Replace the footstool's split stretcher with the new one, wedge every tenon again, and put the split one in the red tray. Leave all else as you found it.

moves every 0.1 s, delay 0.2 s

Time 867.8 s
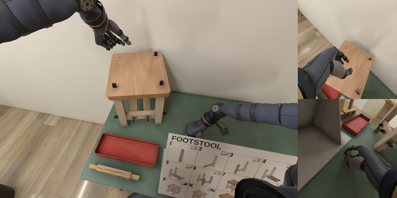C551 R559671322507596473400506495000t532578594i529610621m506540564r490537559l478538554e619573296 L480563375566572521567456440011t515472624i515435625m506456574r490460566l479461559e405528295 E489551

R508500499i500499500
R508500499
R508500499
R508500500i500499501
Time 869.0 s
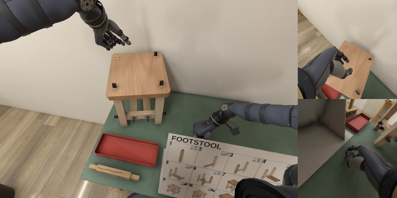C551 R568670321507596473400506495000t532578594i528609622m506540564r490537559l478538554e622571292 L480563375566572521567456440011t515472624i515435625m506456574r490460566l479461559e405528295 E489551

R498482517
R498485522
R497487524
R497488523
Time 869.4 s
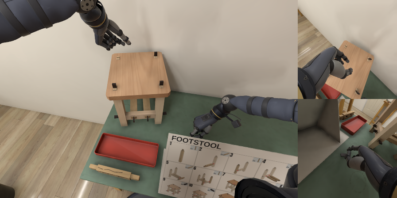C551 R568662327507596473400506495000t532578594i529610622m506540564r490537559l478538554e623567293 L480563375566572521567456440011t515472624i515435625m506456574r490460566l479461559e405528296 E489551

R498492515
hold
hold
hold
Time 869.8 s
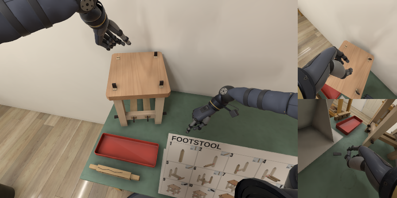C551 R567658335507596472400506495000t532578594i529610622m506540564r490537559l478538554e620567296 L480563375566572521567456440011t515472624i515435625m506456574r490460566l479461559e405528295 E489551

Rt500499502
Rt499485515i496499501m500501502
Rt494456530i491497501m500502505r500500501l501500501
Rt489429529i489496502m500502507r500502505l501500503
Rt487431516m501501506r500501505
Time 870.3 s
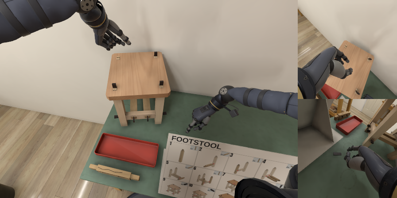C551 R567658335507596473400506495000t532571603i526610622m506540565r490537559l478538554e620567297 L480563375566572521567456440011t515472624i515435625m506456574r490460566l479461559e405528295 E489551

Rt487448500i495498501m500502505
Rt492473495m500502504l500500501
Rr500501501l501501501
Rr500501501l501501501
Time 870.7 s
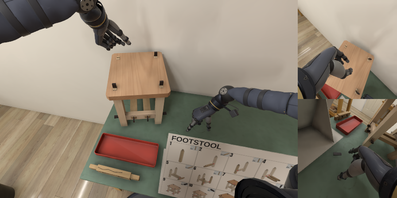C551 R567658335507596473400506495064t518495625i516606624m506543573r490538563l478538557e620567297 L480563375566572521567456440011t515472624i515435625m506456574r490460566l479461559e405528295 E489551

R499500499501499501500t499512501i499492502r500502502l500501502
R497502497502497501500t500516500i500488502r500501502
R496503495502495501500t500516497i500488501
R495503494502495501500t500511491i500488495
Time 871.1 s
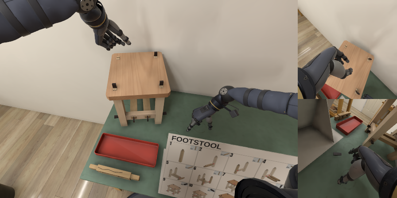C551 R566658334506596474400505494063t515494624i515602625m506544575r490540565l479539559e620567296 L480563375566572521567456440011t515472624i515435625m506456574r490460566l479461559e405528295 E489551

R495503495502495501500t501512484i500489490
R496504495502495501500t501509486i501487483
R496503495502495502500t501512491i501489487
R496503495503495502500t501511496i501490492
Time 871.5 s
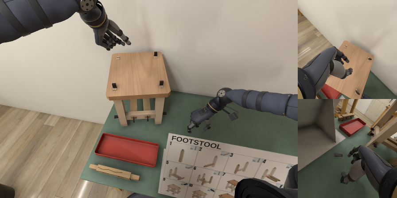C551 R564660332507597477401504486036t516513613i515584618m506544575r490540566l478539560e620568296 L480563375566572521567456440011t515472624i515435625m506456574r490460566l479461559e405528295 E489551

R495503495503495501500t501510499i501490498
R495503495502495501500t500502499i501495499
R495503495502495501500i501495500
R496503495502495501500i500498500
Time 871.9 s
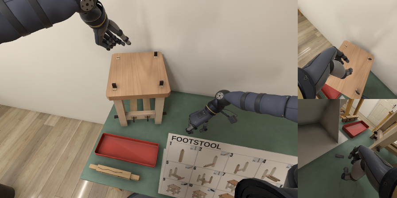C551 R562661330506598481402502479017t517525606i517571608m506544575r490540566l478539560e620569296 L480563375566572521567456440011t515472624i515435625m506456574r490460566l479461559e405528295 E489551

R496503494502495501500t500501500
R495503494502495502500t499500500i500499499
R495504495503495502500t500505499i501494498m500500498r500500498l501500498
R496503495503495501500t500501500i500499500m500500499r500501500l501500500e499499502
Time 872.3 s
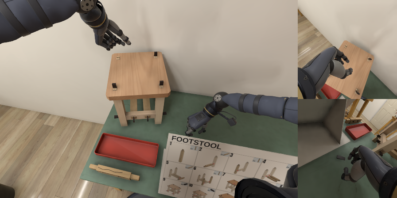C551 R561663328506599484404501472017t517524606i517568608m506544575r490540566l478539560e620570296 L480563375566572521567456440011t515472624i515435625m506456574r490460566l479461559e405528295 E489551

R496503495502495501500t501505499i501496499m500500498r500500499l501501499
R495503495502495501500t501500501i500503501m500500501r500500501l500500501
R495504495502495501500
R496503495502495501500i499503501
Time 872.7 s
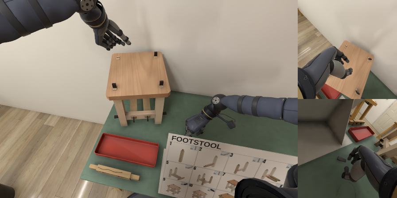C551 R559664326505599489407501464012t517528606i518565607m506544573r490540565l479539559e619570297 L480563375566572521567456440011t515472624i515435625m506456574r490460566l479461559e405528295 E489551

R496503495502495502500
R496503495503495502500
R495503495503496501500
R496503495502496501500
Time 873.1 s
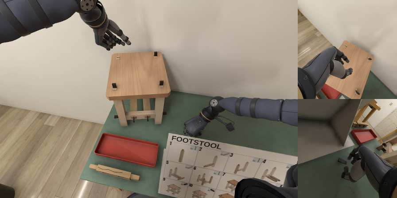C551 R557666324504600492409500458014t518526607i517568608m506544574r490540566l479539560e619571297 L480563375566572521567456440011t515472624i515435625m506456574r490460566l479461559e405528295 E489551

R496503495502495501500
R496503495502495501500
R496503495502496501500
hold
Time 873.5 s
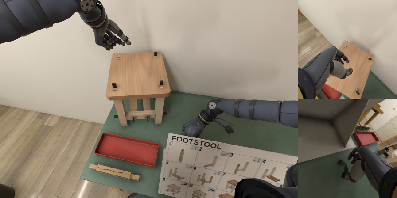C551 R555667323503600496412500452014t518526607i517568608m506544574r490540566l479539560e619572297 L480563375566572521567456440011t515472624i515435625m506456574r490460566l479461559e405528295 E489551

hold
hold
R500505501
R500511501
